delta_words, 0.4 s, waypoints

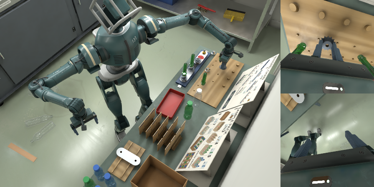R -363 1151 642, 0 100 0, -83 0 -55, 110. L 513 1286 1176, -1 100 1, -59 0 -81, 29. Base. Camera 1350, -5 80 60, 100 6 0

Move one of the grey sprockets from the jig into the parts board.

R right 0 L right 10 down 38 near 16 tipaway 0 close 10 B500500500
